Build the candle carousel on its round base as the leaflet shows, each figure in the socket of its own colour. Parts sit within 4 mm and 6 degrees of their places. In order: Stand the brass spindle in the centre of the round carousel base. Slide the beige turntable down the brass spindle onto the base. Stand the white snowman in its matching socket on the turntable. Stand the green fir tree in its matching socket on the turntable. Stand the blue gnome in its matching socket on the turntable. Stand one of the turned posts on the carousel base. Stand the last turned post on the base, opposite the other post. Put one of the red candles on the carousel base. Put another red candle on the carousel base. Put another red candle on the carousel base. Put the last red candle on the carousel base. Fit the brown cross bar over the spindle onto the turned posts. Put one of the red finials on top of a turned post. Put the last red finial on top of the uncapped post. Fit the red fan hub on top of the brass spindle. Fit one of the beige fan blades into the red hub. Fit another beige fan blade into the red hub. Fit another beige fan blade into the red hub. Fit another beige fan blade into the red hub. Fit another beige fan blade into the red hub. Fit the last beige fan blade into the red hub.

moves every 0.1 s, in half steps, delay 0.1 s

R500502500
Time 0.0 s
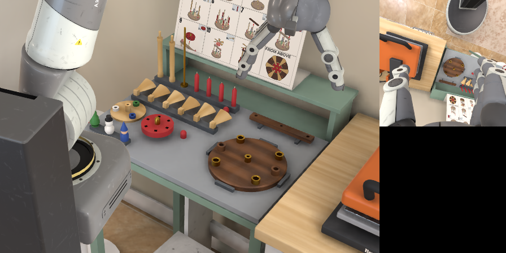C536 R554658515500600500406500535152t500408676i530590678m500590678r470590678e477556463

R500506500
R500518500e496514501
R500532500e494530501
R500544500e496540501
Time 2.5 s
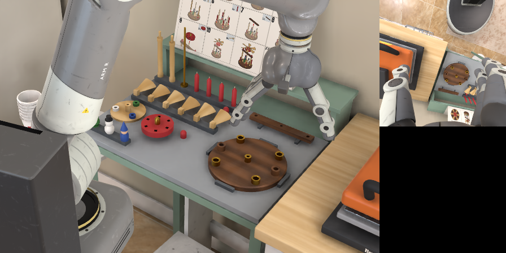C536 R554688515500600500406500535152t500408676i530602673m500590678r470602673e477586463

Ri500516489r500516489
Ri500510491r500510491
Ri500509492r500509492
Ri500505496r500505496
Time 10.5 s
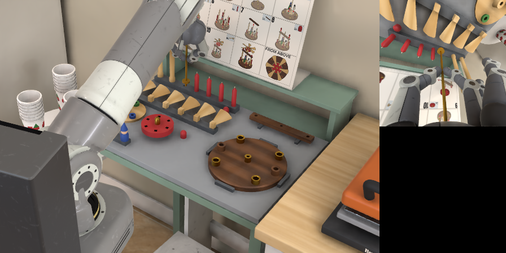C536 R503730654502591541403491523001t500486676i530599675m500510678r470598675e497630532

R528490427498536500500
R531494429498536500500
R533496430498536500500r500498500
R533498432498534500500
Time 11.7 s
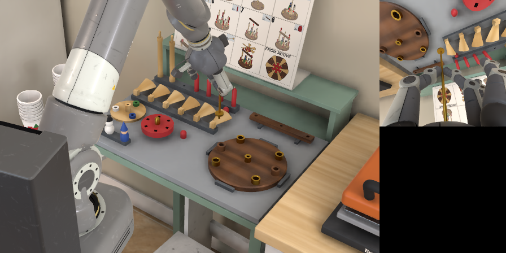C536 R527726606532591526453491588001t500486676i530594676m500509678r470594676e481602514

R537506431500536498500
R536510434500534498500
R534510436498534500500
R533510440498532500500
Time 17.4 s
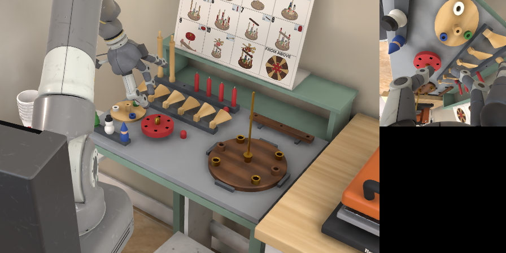C536 R473745625541591497520494598039t500468676i530624657m500530678r470625657e451625544

R438534547
R452532536500502500500
R472524522
R486518511
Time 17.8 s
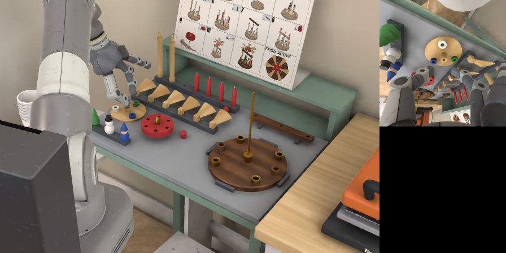C536 R460751634541591496522494597039t500468676i530624657m500530678r470625657e443638552

R496510503
R500506500
hold
hold
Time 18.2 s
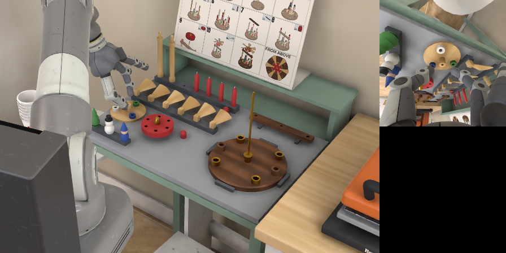C536 R459753635541591497522493597039t500468676i530624657m500530678r470625657e442641553

hold
R502516502t500504500m500495500
R503530504t500505500m500494500
R502532502t500505500
R500524500t500505500m500494500
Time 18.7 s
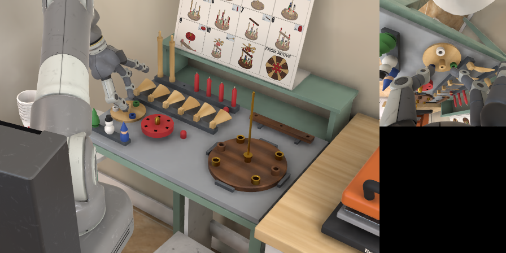C536 R459755635541591497522493597035t500469676i530624657m500528678r470625657e442643554

R500512500t500505500m500494500
Rt500505500m500494500
Rt500505500m500494500
Rt500505500m500494500
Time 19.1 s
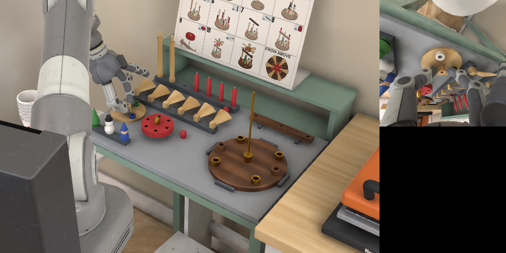C536 R460759635541591497522493597021t500476676i530624657m500520678r470625657e442645554

Rt500505500m500494500
Rt500501500m500498500
Rt500504498i500499501m500493497r500498502
Rt500508497i500493506m500487494r500493506
Rt500512495m500482491
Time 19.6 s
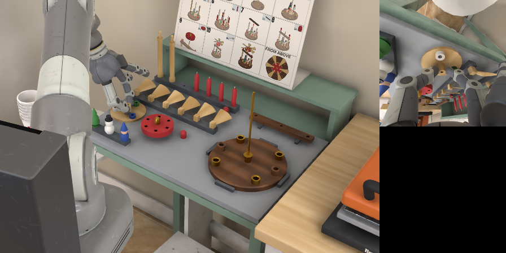C536 R460759635541591497522493597013t500479676i530624657m500515679r470625657e442645554

Ri500492506m500483492r500492506
Rt500512496i500492506m500483493r500492506
Ri500492506r500492506
R500500500i500492505r500492505
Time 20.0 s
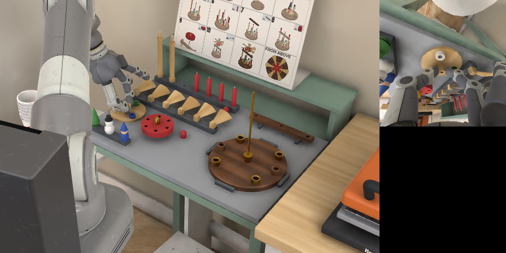C536 R460759635541591497522493597011t500480675i530616664m500514678r470616664e442645554

R500492500i500492505r500492505
R500482500i500492505r500492505
R505466495500506500500i500492505r500492505
R511452492500514500500i500492504r500492504
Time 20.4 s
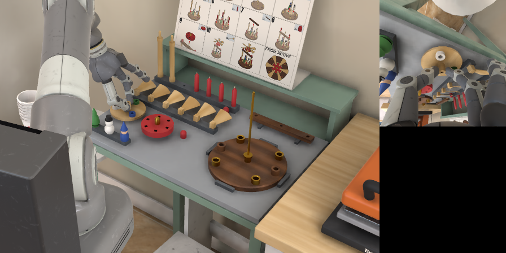C536 R460758635541591497522493597011t500480676i530607670m500514678r470607670e442644554

R520448488500522500500
R525454483500530500500
R531460480500534500500i500496501r500496501
R532464477500536500500
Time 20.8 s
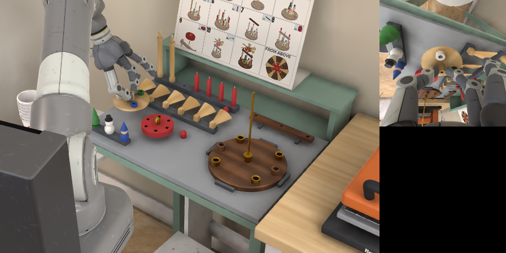C536 R464746632540591491538493592011t500480676i530598675m500514678r470598675e443638552

R532464477500538500500
R532466477498538500500
R534470479498536500500
R534472479498536500500
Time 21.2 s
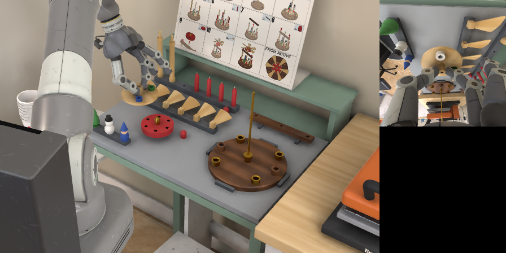C536 R471738627536591480562493578011t500480676i530594676m500514678r470594676e447636551

R534472477500536500500
R534472477500536500500e529490494
R534472477498536500500
R536474476498538500500
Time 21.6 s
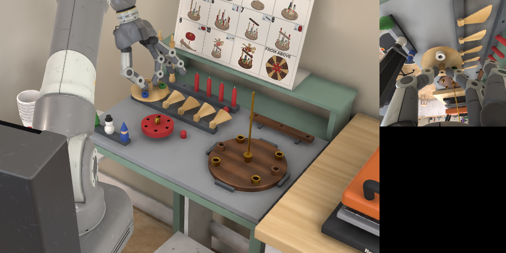C536 R478731622529591471581493558011t500480676i530594676m500514678r470594676e452634550

R534474477500538500500
R534474477500536500500
R534474477500536500500
R536476476500536500500
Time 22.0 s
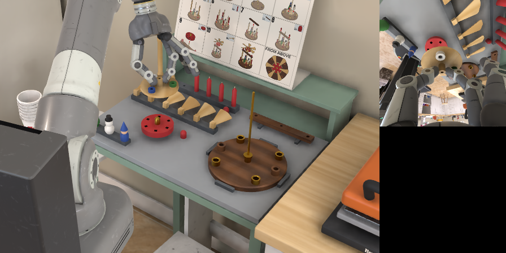C536 R485725618520591465593493536011t500480676i530594676m500514678r470594676e457633549

R536476476498536500500
R536476476498536500500
R534478477500536500500
R536476474500536500500
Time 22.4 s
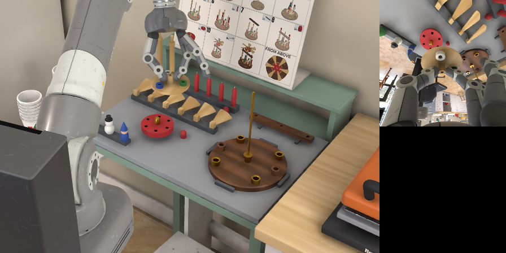C536 R493719612508591460600493505011t500480676i530594676m500514678r470594676e463631547

R533476473500536500500
R536478474500536500500
R534478477500536502500
R536478474498538500500
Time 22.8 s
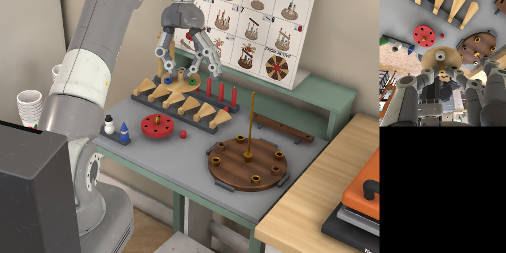C536 R500714607499592460598493480011t500480676i530594676m500514678r470594676e469628544

R536480474498538500500
R536480474500536500500
R535480473500536500500
R535478473500536500500
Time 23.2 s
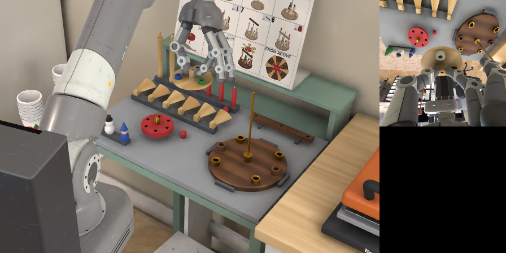C536 R509708601486592462586493450011t500480676i530594676m500514678r470594676e475626541

R536480474500536500500
R534482475500536500500
R537482472500536500500
R535484473500536502500
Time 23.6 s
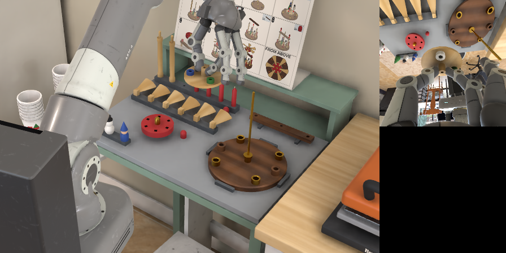C536 R516703596476592468569493428011t500480676i530594676m500514678r470594676e480623537

R537486472500536502500
R537486472500536500500
R537486472500536500500
R537488472500536500500
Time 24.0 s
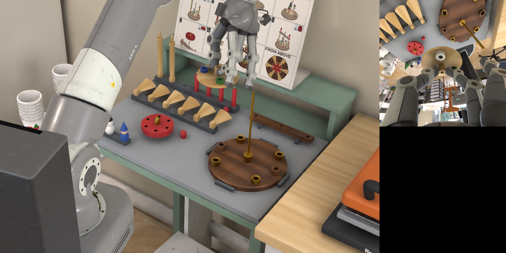C536 R525699590467592476546493411011t500480676i530594676m500514678r470594676e484620532

R537490472500536500500
R537492470500536500500
R539496470500536500500
R539500470500536500500
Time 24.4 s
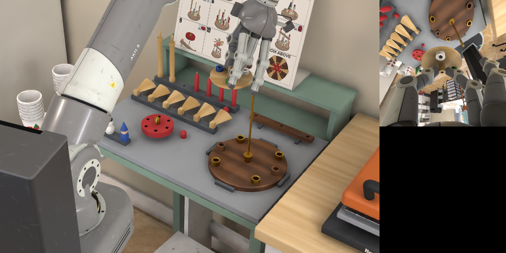C536 R532697585462591485523493403011t500480676i530594676m500514678r470594676e487617528

R539502470500536500500
R535504473500534500500
R532506475500530500500
R526508478500524500500
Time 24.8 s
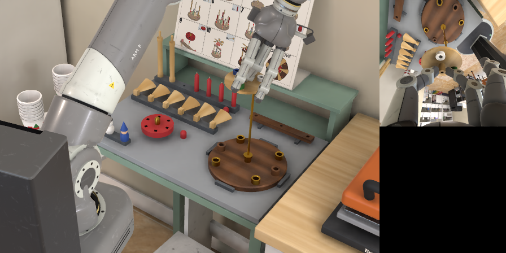C536 R541697578459591497492493401011t500480676i530594676m500514678r470594676e490615524

R518510486500516500500
R509510492500508500500
hold
R502504500
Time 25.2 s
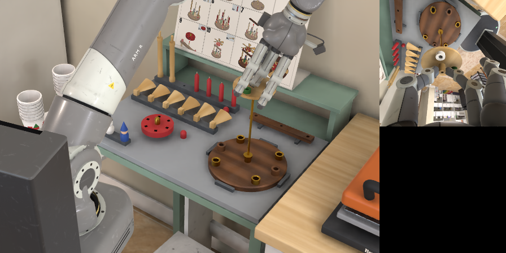C536 R546698575459591503478493403011t500480676i530594676m500514678r470594676e492615523

hold
hold
hold
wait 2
R496504499
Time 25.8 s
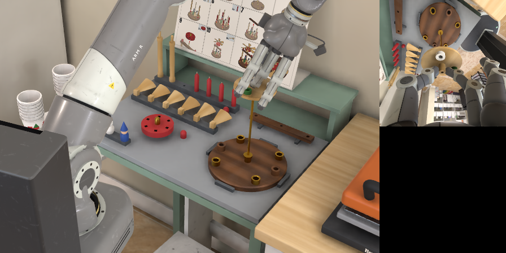C536 R546699575459591503478493403011t500480676i530594676m500514678r470594676e492615523

R493506497
R494506499
R498508498502500498500
R498510500
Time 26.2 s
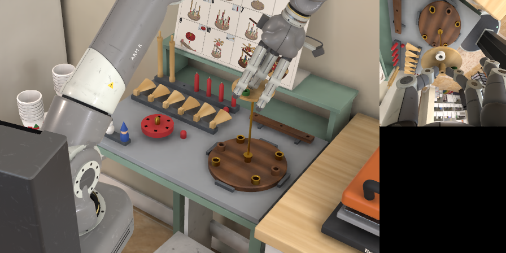C536 R545699575459591503478494403011t500480676i530594676m500514678r470594676e491614523

R498510500
R500514500
R500516500
R500522500
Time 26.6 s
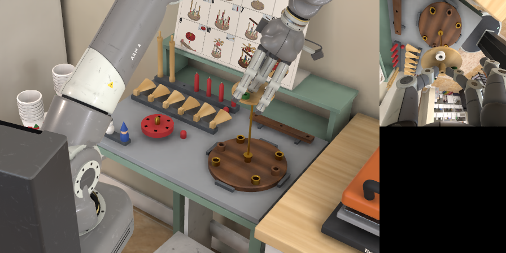C536 R545701575460592504478494403011t500480676i530594676m500514678r470594676e491614523

R500530500
R500540500
R498546500
R500554498e509512504
